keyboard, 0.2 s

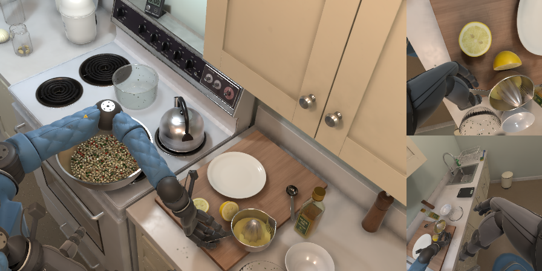R -160 853 463, 40 62 68, 65 33 -68, 96, tips 17 -13 122, 29 106 124, 6 107 125, -18 107 121. L 114 1210 739, 89 32 -33, 30 -95 -11, 20, tips 17 -29 123, 25 -65 124, 6 -65 125, -14 -65 121. Camera 1272, 4 73 68, 100 -6 0

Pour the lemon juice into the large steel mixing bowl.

-
